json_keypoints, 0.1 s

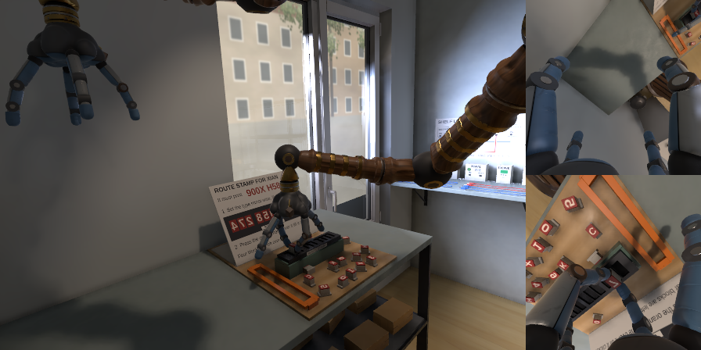R 649 -160 98, -1 1 -100, 100 -1 -1, 24, tips 0 -22 179, 139 0 163, 0 21 179, -139 0 162. L 763 340 534, 0 0 -100, 0 -100 0, 195, tips 0 110 179, 110 0 179, 0 -110 179, -110 0 179. Base. Camera 43 412 483, 78 -60 -18, -62 -78 -8
{"right": {"points": [649.5, -160.2, 217.6, 627.0, -159.4, 97.7, 670.5, -159.8, 97.5], "thumb": [0.0, -21.6, 178.6], "index": [139.0, -0.1, 162.6], "middle": [0.1, 21.5, 178.7], "ring": [-139.4, 0.0, 162.4]}, "left": {"points": [763.2, 340.1, 654.2, 762.9, 232.6, 534.1, 763.0, 448.0, 534.3], "thumb": [0.0, 109.7, 178.9], "index": [109.8, 0.0, 178.8], "middle": [0.0, -109.8, 178.8], "ring": [-109.8, 0.0, 178.8]}, "base": [0.0, 0.0, 0.000]}

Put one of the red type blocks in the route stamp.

{"right": {"points": [649.6, -160.8, 213.7, 628.7, -160.1, 93.8, 669.0, -160.4, 93.5], "thumb": [0.0, -20.4, 178.0], "index": [139.1, -0.1, 162.5], "middle": [0.1, 19.9, 178.1], "ring": [-139.1, 0.0, 162.7]}, "left": {"points": [763.4, 340.2, 654.2, 763.0, 232.6, 534.1, 763.0, 448.0, 534.3]}}
